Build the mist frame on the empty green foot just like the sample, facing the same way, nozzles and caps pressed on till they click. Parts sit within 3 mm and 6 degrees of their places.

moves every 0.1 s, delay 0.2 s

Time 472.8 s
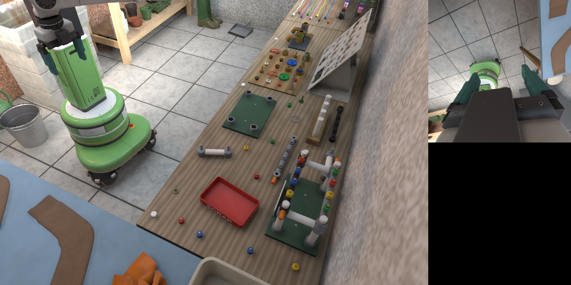C548 R386628448500600500443500418094e457579489

hold
R500502500
R500508500e500509500
R500517500e500517500
R500523501e500523500
R500526500e500525500
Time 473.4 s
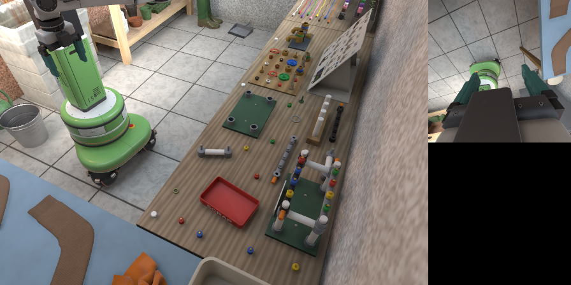C548 R386631448500600500443500418094e457581489

R499525500e500525500
R499522500e500522500
R500518500e500518500
R500517500e500517500
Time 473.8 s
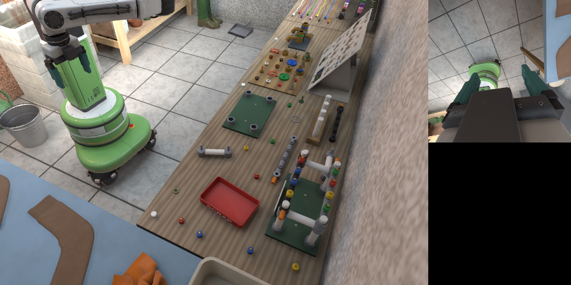C548 R386642448500600500443500418094e457591489

R500516500e500517500
R500512501e500514500
Re500508500
R500500500
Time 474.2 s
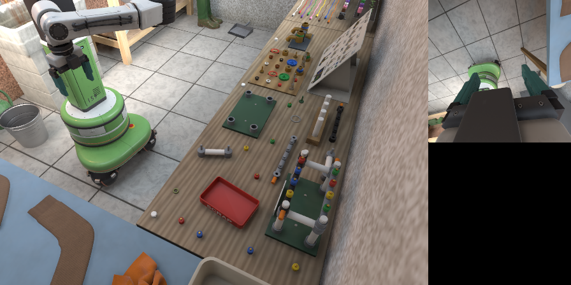C548 R386649448500600500443500418094e457599489

Re499500499
hold
hold
hold
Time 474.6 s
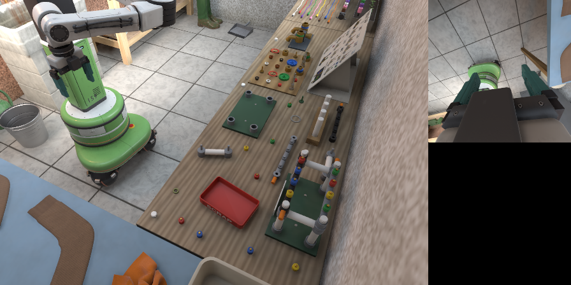C548 R386650448500600500443500418094e457601489

B503500501
B506501502
B510502502
B514502503
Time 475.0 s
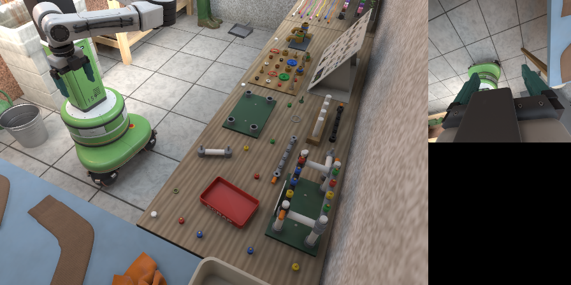C548 R387650447500600500444500417094e458601489

B518502504
B521503505
B524504506
B527504507
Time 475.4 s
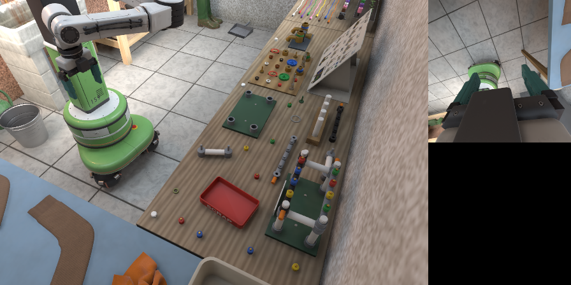C548 R395650445500600500444500417094e464601487

B530504508
B532505508
B534505508
B536505509
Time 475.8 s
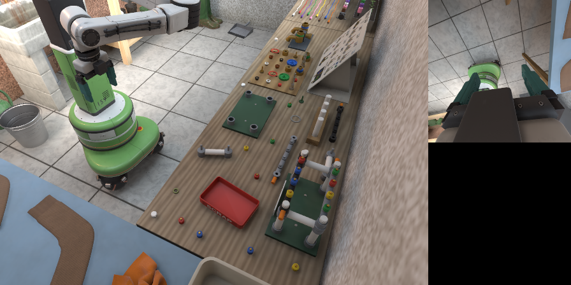C548 R412650441500600500447500415094e481601484

B538505510
B539506510
B539506510
B539506509
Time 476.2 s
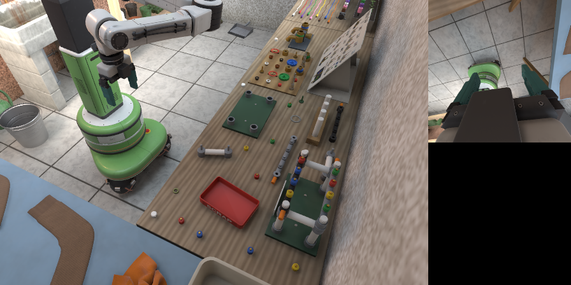C548 R429650437500600500449500414094e495601482

B540506509
B539506510
B538505510
B537505509
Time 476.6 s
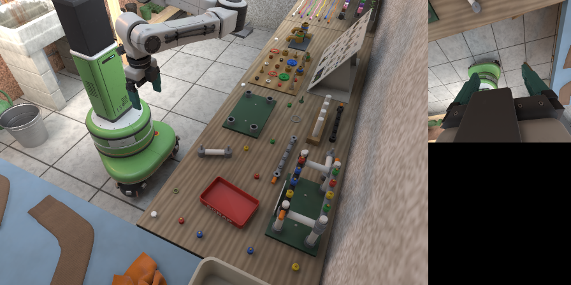C548 R450650432500600500451500413094e514601480

B535505509
B533505508
B531505507
B528504507
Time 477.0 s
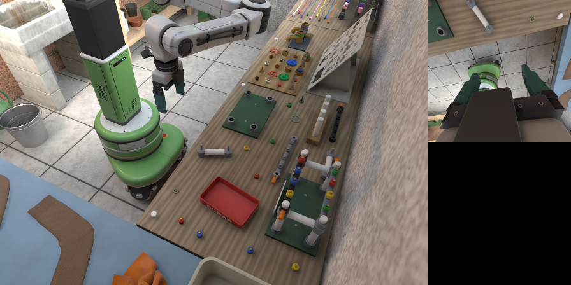C548 R469650429500600500454500411094e532601478

B525504507
B522503506
B519502504
B516502504
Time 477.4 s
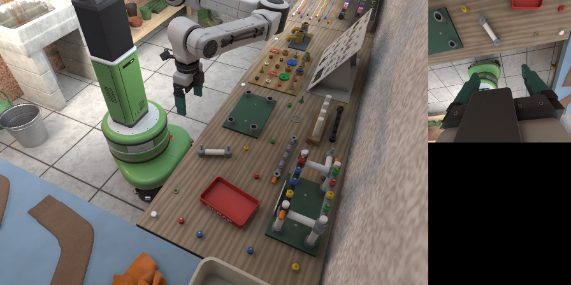C548 R484650427500600500456500410094e547601478

B512502503
B507501502
B503501501
hold
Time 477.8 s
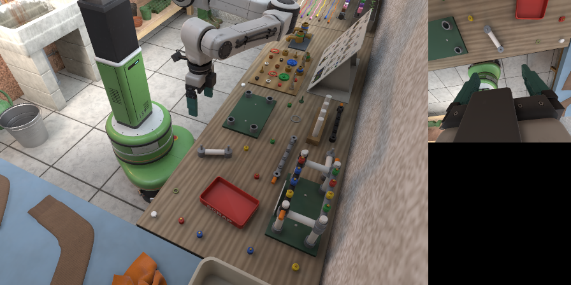C548 R491650426500600500457500410094e554601477

hold
hold
R505501501500498500460
R513503503500496500460
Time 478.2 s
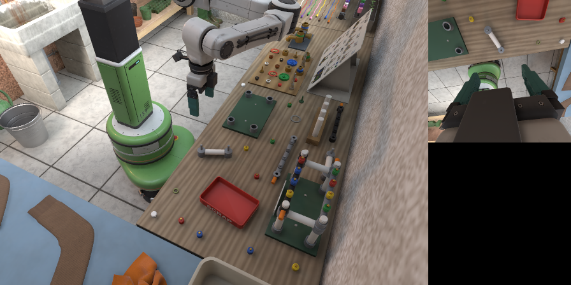C548 R492650426500600500457500410094e555601477

R525506504500494500460
R535508506500491500500
R544510507500488500500
R549511508500486500460e517506539
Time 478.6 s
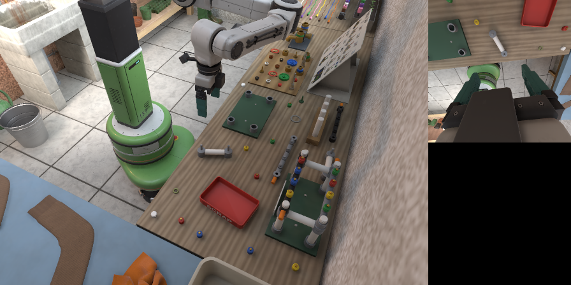C548 R499652427500600500463500407093e558602482

R551512509500486500460e515503539
R551512509500486500500
R550512509500486500500
R551511508500486499500
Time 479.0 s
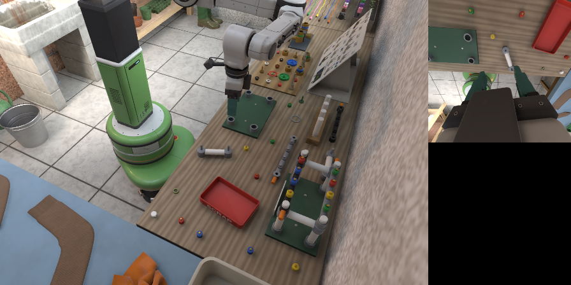C548 R520657431500600500482500402057e565605498

R551512508500486499500
R550512509500487500500e504503525
R550512509500487500500e503502522
R551511508500486499500e502503520
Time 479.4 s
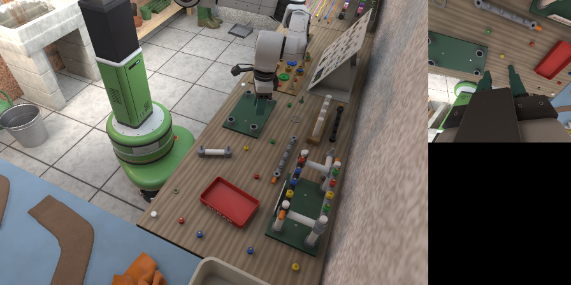C548 R542662435500600500503500400040e568608511

R551512508500486500500e501505516
R551512509500486500500e501503515
R550512509500486499500
R550511508500486499500
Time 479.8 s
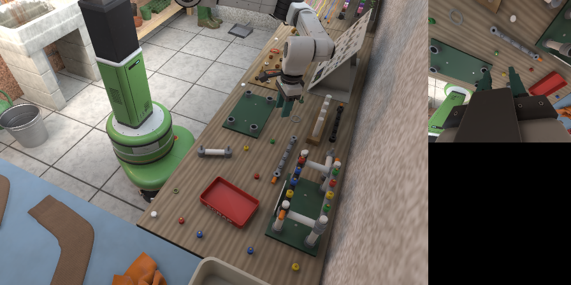C548 R564667438499600500523500403040e569610520

R550512508500486500500
R550512509500486500500
R546510508500488499500
R540509506500489499500e499499496
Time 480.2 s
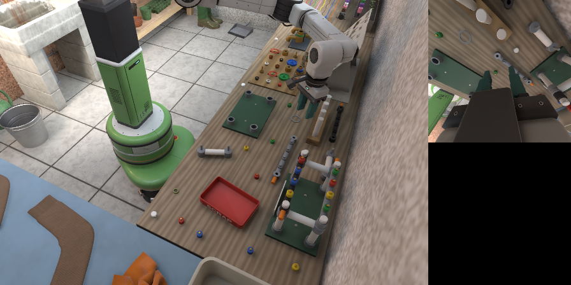C548 R588673443499600500545501411040e569613523

R528506504500492499500
R516503503500496499500
R507501501
R503500500500499500500
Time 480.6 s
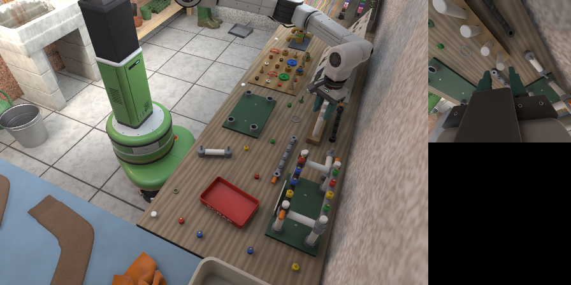C548 R600676445500600500555501417040e568612521

R501500499
hold
hold
hold
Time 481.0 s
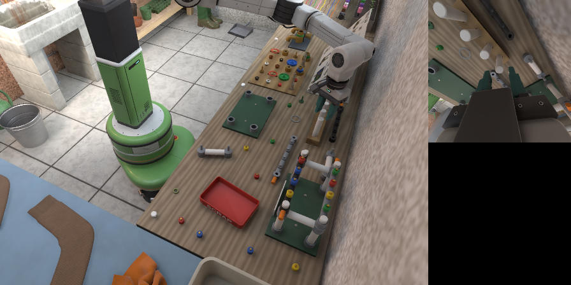C548 R602676445500600500556501417040e568613520

hold
R499504500
R499509500
R498516501
R498521501
R499523500
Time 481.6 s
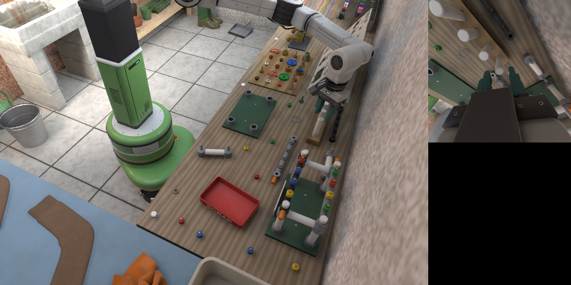C548 R601679445500600500556500417040e568614520

R500522499
R500518500
R500512500
R499506500
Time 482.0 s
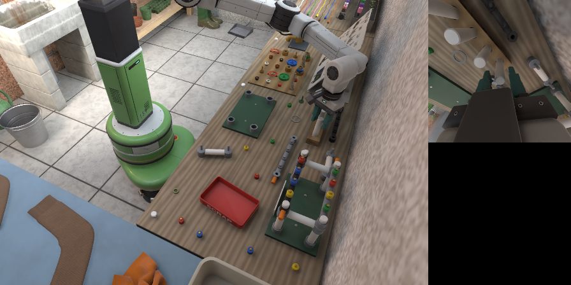C548 R601689445500600501556501417040e567619519

R500502500
hold
hold
hold
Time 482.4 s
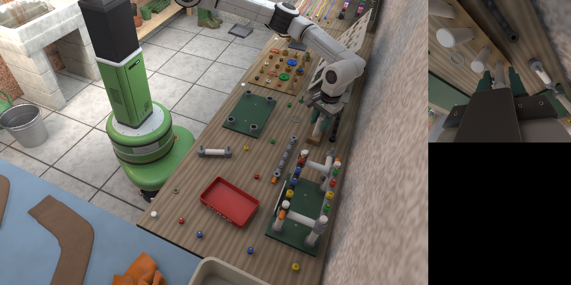C548 R601691445500600500556501417040e566621519

hold
R499500500500500500494
Re501496501
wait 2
R500499500
R500499500500500500494
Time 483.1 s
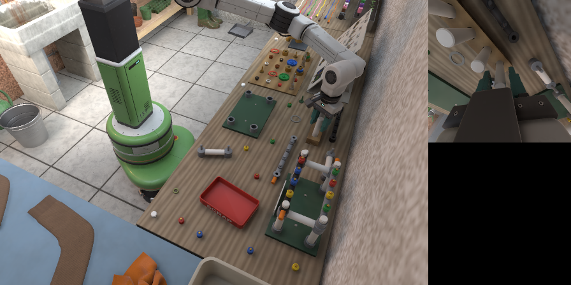C548 R601691445500600500556500417040e567620519

hold
R500500500500500500494
hold
R500500500500500500494
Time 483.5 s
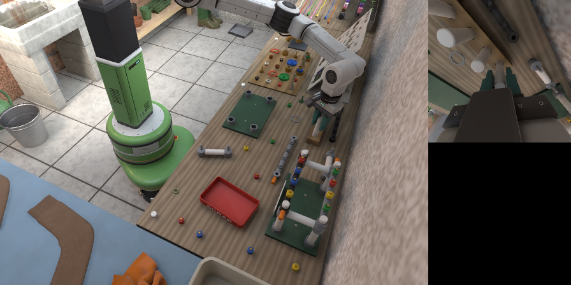C548 R601691445500600500556501417028e567620519

hold
hold
R499499500
R499493500500500500494
R500486500
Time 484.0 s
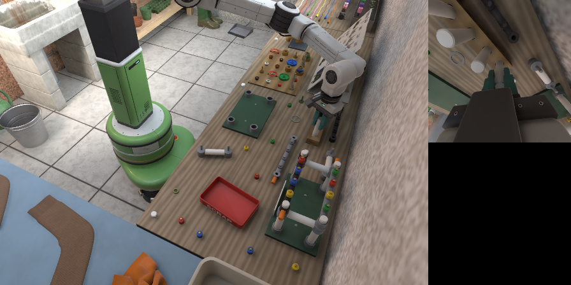C548 R601691445500600500556501417020e567620519

R500475501
R498465502
R492458509
R485458517e505478525
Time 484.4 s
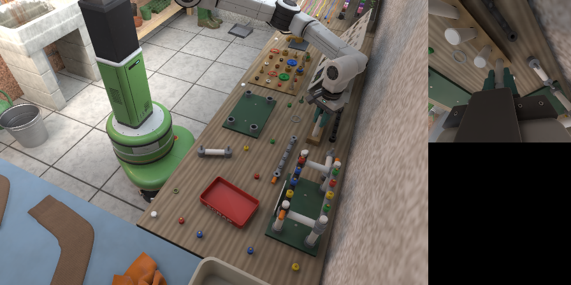C548 R601686445500600500556501417020e567618520

R475470528
R467486536
R464499540
R463505541e492507547
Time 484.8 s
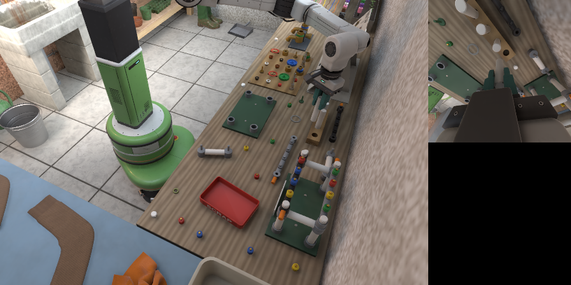C548 R595670452500600500556500417020e569610530

R462508541e489508547
R462508541e487508544
R462508541e485507543
R462508541e483506542
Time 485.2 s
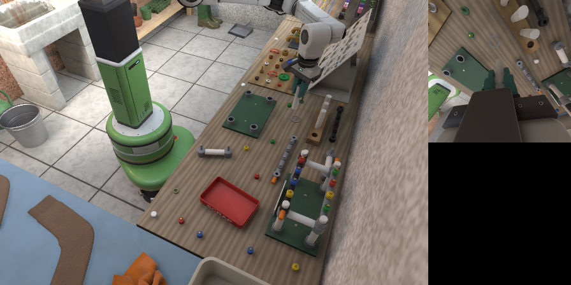C548 R579671469501600500556500417020e566613550

R462508540e480508542
R462509540e477509542
R463508541e475505541
R463508540
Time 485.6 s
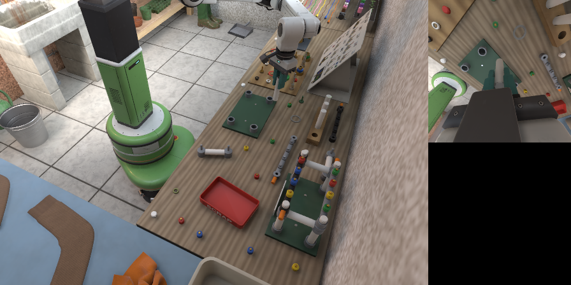C548 R563674486500600500556500417020e558616568

R465507537
R469506533
R478504524
R487502514
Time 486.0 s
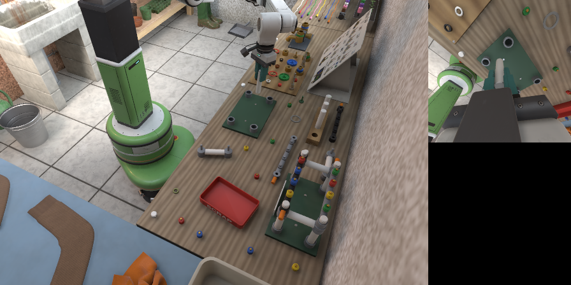C548 R548677503500600500556500417020e547618585

R495501506500500500500
R498501502
R499500501
hold
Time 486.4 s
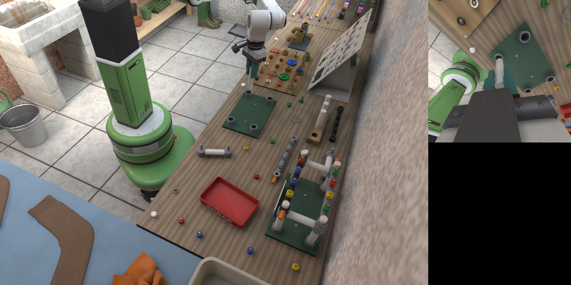C548 R541678510500600500556500417020e540619592

hold
hold
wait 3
R500505500e500499501
R500510501
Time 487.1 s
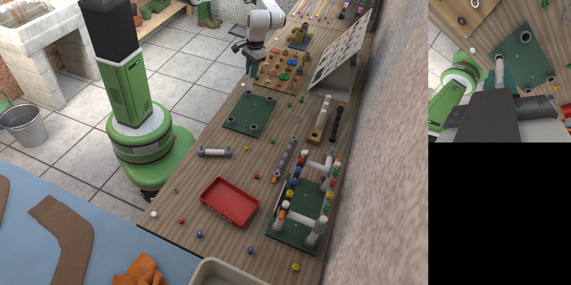C548 R541679510500600500556500417020e540619593

R500512501500500501500
R500512500
R500513500
R500514500
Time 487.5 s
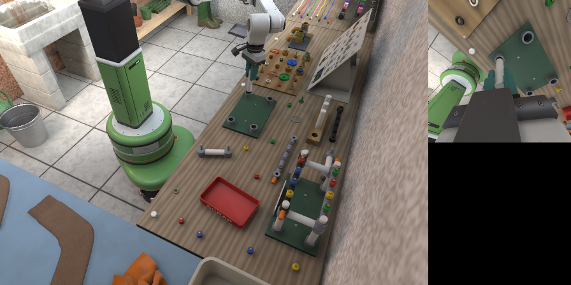C548 R541683510499600500556501417020e539620593

R499514500
R499512500
R500507500
R500502500
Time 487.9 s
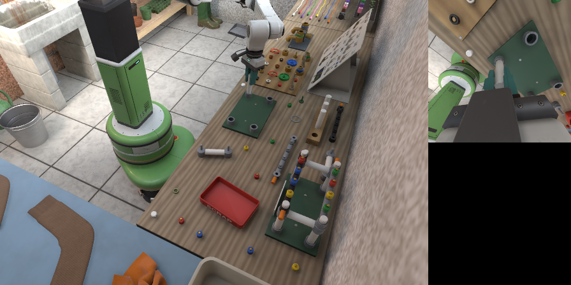C548 R541689510499600500556501417020e538623593

hold
hold
R500500500500500500519
hold
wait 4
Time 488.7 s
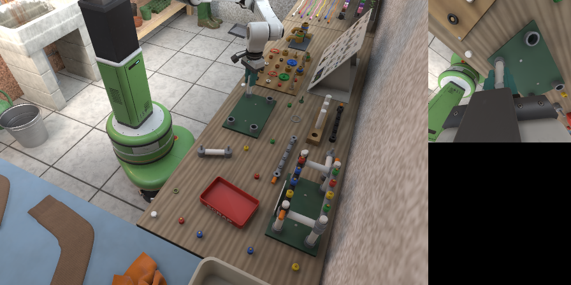C548 R541690511499600500556501417021e537624593

hold
hold
R500497500
R500491500
